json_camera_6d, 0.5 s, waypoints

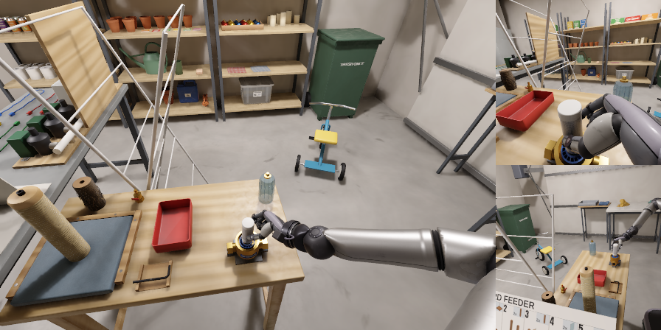R 2 179 619, -79 48 37, -7 -68 73, 15, tips 10 20 104, 12 57 105, 6 38 52, -8 37 47. Base. Camera 652, 0 -75 -66
{"arm": {"position": [0.002, 0.179, 0.619], "rotation": [-0.603, -0.548, -0.579, -0.075, -0.684, 0.725], "gripper": 0.015, "thumb": [0.010, 0.020, 0.104], "index": [0.012, 0.057, 0.105], "middle": [0.006, 0.038, 0.052], "ring": [-0.008, 0.037, 0.047]}, "base": [0.000, 0.000, 0.000]}

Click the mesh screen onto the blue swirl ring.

{"arm": {"position": [0.002, 0.184, 0.624], "rotation": [-0.603, -0.548, -0.580, -0.074, -0.685, 0.725], "gripper": 0.000, "thumb": [0.016, 0.057, 0.087], "index": [0.020, 0.020, 0.085], "middle": [0.006, 0.038, 0.052], "ring": [-0.008, 0.037, 0.047]}, "base": [0.000, 0.000, 0.000]}
